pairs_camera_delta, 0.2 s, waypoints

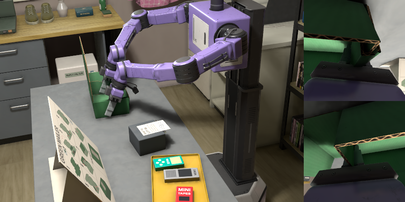R -247 -55 2046, -39 86 34, 23 44 -87, 6. L -197 49 1844, -38 89 26, 22 36 -91, 24. Base. Camera 923, -5 -88 -47

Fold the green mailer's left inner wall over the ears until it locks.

R: position x=+0 y=+2 z=+1 rotation rx=+0.0 ry=+0.0 rz=+0.0 grip=+40 | L: position x=-2 y=+26 z=+10 rotation rx=-1.9 ry=-1.3 rz=+2.1 | base forward=+0 left=+0 turn_left=+0.0
